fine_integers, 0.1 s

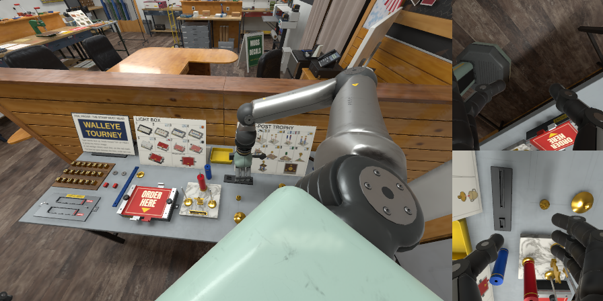R 375 -353 180, -2 3 -100, -81 58 3, 60, tips 0 -40 145, 23 38 146, 0 38 146, -23 38 146. L 420 422 224, 0 0 -100, 100 4 0, 56, tips 0 37 145, 23 -95 136, 0 -36 147, -23 -95 136. Base. Camera 115 -50 782, 51 -42 -75, -63 -77 0
37508,-35298,17967,14294,-27912,-558,6049,0,-3998,14489,2303,3796,14629,0,3821,14645,-2303,3795,14644,42003,42154,22390,21757,22648,-39,5559,0,3733,14463,2303,-9460,13592,0,-3597,14668,-2303,-9462,13590,0,0,0

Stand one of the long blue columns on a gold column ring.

33755,-40574,18149,14126,-27898,-499,5992,0,-4005,14477,2303,3875,14667,0,3827,14641,-2303,3863,14663,42016,42151,22392,21753,22641,-24,5609,0,3714,14472,2303,-9853,13217,0,-3543,14656,-2303,-9855,13215,13,14,0
